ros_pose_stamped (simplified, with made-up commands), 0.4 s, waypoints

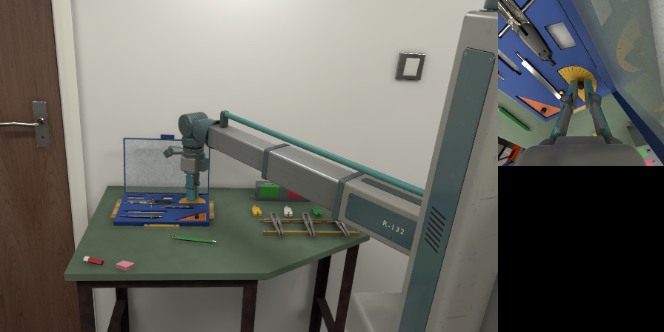R 712 546 34, -1 0 -100, 87 -50 -1, 10. Camera -549 519 630, 93 -11 -36, -9 -99 6
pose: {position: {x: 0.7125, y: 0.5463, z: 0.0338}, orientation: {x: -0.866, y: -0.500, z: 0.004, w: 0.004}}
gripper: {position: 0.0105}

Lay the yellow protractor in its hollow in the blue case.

pose: {position: {x: 0.7124, y: 0.5463, z: 0.0309}, orientation: {x: -0.866, y: -0.500, z: 0.004, w: 0.004}}
gripper: {position: 0.0080}
